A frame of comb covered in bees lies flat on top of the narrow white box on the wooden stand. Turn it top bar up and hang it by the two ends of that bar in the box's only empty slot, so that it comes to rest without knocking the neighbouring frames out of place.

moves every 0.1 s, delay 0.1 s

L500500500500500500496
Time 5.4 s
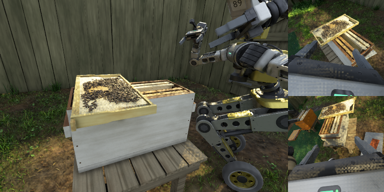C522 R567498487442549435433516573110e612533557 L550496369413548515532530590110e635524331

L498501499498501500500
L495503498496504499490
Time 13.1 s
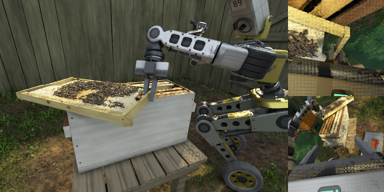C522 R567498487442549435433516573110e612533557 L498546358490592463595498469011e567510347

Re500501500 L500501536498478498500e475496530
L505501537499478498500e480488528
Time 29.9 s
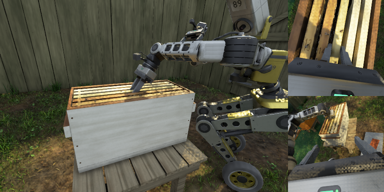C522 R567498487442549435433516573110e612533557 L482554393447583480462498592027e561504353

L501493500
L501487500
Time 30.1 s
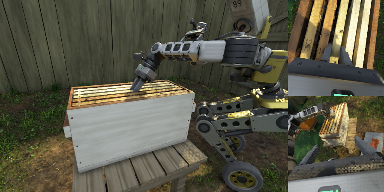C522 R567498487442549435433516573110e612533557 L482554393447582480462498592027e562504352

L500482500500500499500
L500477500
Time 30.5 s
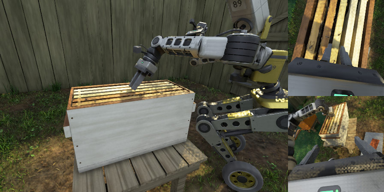C522 R567498487442549435433516573110e612533557 L482546393447582480462498593026e562502353

L508469503500500500530
L511467504
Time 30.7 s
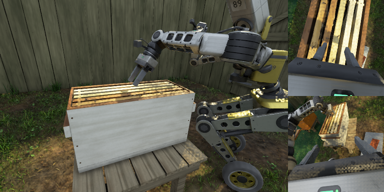C522 R567498487442549435433516573110e612533557 L483540393447582480462498592055e562501353

L513468505
L512473505
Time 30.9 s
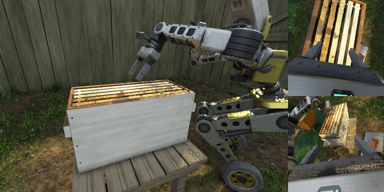C522 R567498487442549435433516573110e612533557 L484535394447582480462498592084e562499352

L509478504
L507485502
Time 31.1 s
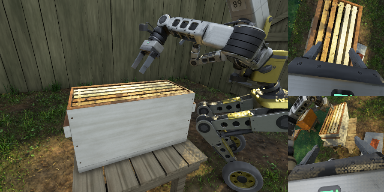C522 R567498487442549435433516573110e612533557 L488527395447582480462498592084e563498353

L505490502e501494500
Le501495500
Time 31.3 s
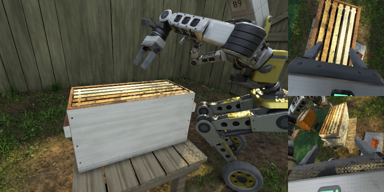C522 R567498487442549435433516573110e612533557 L489523396447582480462498592084e563497353

hold
hold
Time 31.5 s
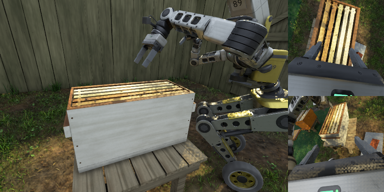C522 R567498487442549435433516573110e612533557 L490522396447582480462498592084e563495353

hold
hold
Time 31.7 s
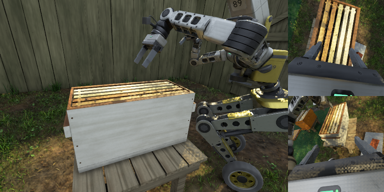C522 R567498487442549435433516573110e612533557 L490522396447582480462498592084e563495353

hold
hold
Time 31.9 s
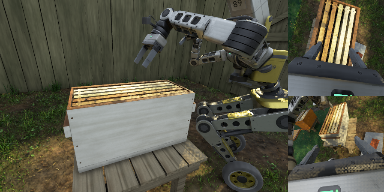C522 R567498487442549435433516573110e612533557 L490522396447582480462498592084e563495353

hold
hold
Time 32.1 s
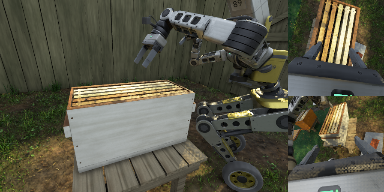C522 R567498487442549435433516573110e612533557 L490522396447582480462498592084e563495353

hold
hold
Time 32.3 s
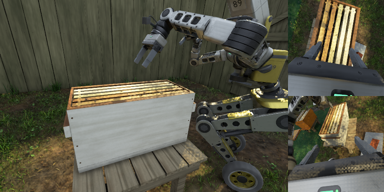C522 R567498487442549435433516573110e612533557 L490522396447582480462498592084e563495353

done
